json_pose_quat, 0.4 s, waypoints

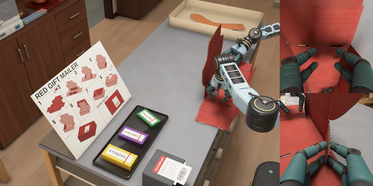R 535 -167 871, 40 78 -48, 90 -43 6, 0, tips 19 -3 128, 19 9 130, -19 4 130, -19 -8 130. L 491 92 876, 2 -26 -97, 100 3 1, 40, tips 19 28 131, 19 -28 131, -19 -28 131, -19 27 130. Base. Camera 311 1177 1764, 37 -67 -64, -88 -47 -1
{"right": {"position": [0.535, -0.167, 0.871], "rotation": [0.251, -0.718, -0.473, -0.444], "gripper": 0.000, "thumb": [0.019, -0.003, 0.128], "index": [0.019, 0.009, 0.130], "middle": [-0.019, 0.004, 0.130], "ring": [-0.019, -0.008, 0.130]}, "left": {"position": [0.491, 0.092, 0.876], "rotation": [0.096, 0.691, 0.711, -0.087], "gripper": 0.040, "thumb": [0.019, 0.028, 0.131], "index": [0.019, -0.028, 0.131], "middle": [-0.019, -0.028, 0.131], "ring": [-0.019, 0.027, 0.130]}, "base": [0.000, 0.000, 0.000]}

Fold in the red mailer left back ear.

{"right": {"position": [0.534, -0.164, 0.856], "rotation": [0.248, -0.724, -0.480, -0.429], "thumb": [0.018, 0.022, 0.111], "index": [0.019, -0.033, 0.093], "middle": [-0.019, -0.036, 0.093], "ring": [-0.019, 0.033, 0.093]}, "left": {"position": [0.495, 0.092, 0.874], "rotation": [0.094, 0.691, 0.711, -0.089], "ring": [-0.019, 0.030, 0.131]}}
